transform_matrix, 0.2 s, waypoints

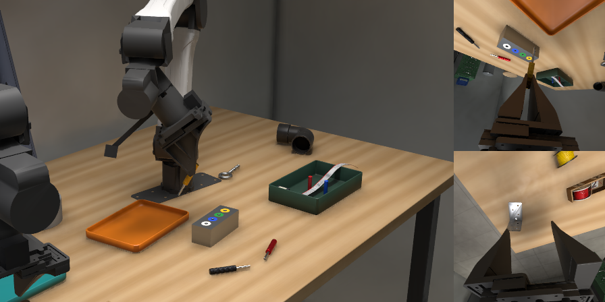R 399 -297 127, -2 2 -100, 5 100 2, 75. L 218 191 116, 42 44 -79, -71 71 2, 9. Camera 1163 -657 607, -67 67 -34, 70 71 2
right matrix: -0.999 0.047 -0.020 0.399 0.046 0.999 0.021 -0.297 0.021 0.020 -1.000 0.127; gripper: 0.075
left matrix: -0.569 -0.709 0.417 0.218 -0.554 0.705 0.442 0.191 -0.607 0.021 -0.794 0.116; gripper: 0.009

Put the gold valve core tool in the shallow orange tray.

right matrix: -0.999 0.046 -0.020 0.399 0.046 0.999 0.021 -0.297 0.021 0.020 -1.000 0.127
left matrix: -0.559 -0.794 0.240 0.201 -0.715 0.608 0.347 0.175 -0.421 0.022 -0.907 0.106; gripper: 0.000
